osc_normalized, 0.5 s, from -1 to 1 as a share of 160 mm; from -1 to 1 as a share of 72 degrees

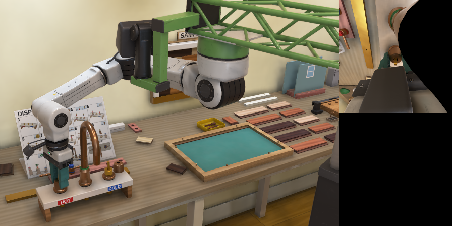R 694 312 902, 0 0 -100, -100 6 0, 34. Base. Camera -320 948 1670, 60 -68 -41, -74 -67 3

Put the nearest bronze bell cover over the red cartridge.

[0.002, 0.002, 0.003, 0.000, 0.000, 0.000, -0.05, 0.000, 0.000, 0.000]
